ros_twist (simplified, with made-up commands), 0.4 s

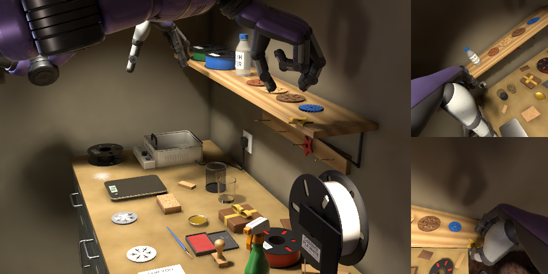R 1046 -343 558, 19 9 -98, 89 -44 14, 56, tips 26 40 217, 42 123 220, 11 123 219, -17 70 116, -37 68 105. L 864 272 500, 0 0 -100, -100 0 0, 168, tips 26 18 216, 37 -182 218, 7 -183 219, -22 -184 213, -49 -181 180. Camera 377 -1530 873, 33 89 -33, 94 -35 0

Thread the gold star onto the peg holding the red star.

right_twist: {linear: {x: 0.010, y: -0.024, z: 0.009}, angular: {x: -0.06, y: 0.25, z: -0.30}}
right_gripper: {position: 0.057}
right_thumb: {thumb_x: 0.000, thumb_y: 0.000, thumb_z: 0.000}
right_index: {index_x: 0.000, index_y: 0.000, index_z: 0.000}
right_middle: {middle_x: 0.000, middle_y: 0.000, middle_z: 0.000}
right_ring: {ring_x: 0.000, ring_y: 0.000, ring_z: 0.000}
right_little: {little_x: 0.000, little_y: 0.000, little_z: 0.000}
left_twist: {linear: {x: 0.000, y: 0.000, z: 0.000}, angular: {x: 0.00, y: 0.00, z: 0.00}}
left_gripper: {position: 0.168}
left_thumb: {thumb_x: 0.000, thumb_y: 0.000, thumb_z: 0.000}
left_index: {index_x: 0.000, index_y: 0.000, index_z: 0.000}
left_middle: {middle_x: 0.000, middle_y: 0.000, middle_z: 0.000}
left_ring: {ring_x: 0.000, ring_y: 0.000, ring_z: 0.000}
left_little: {little_x: 0.000, little_y: 0.000, little_z: 0.000}
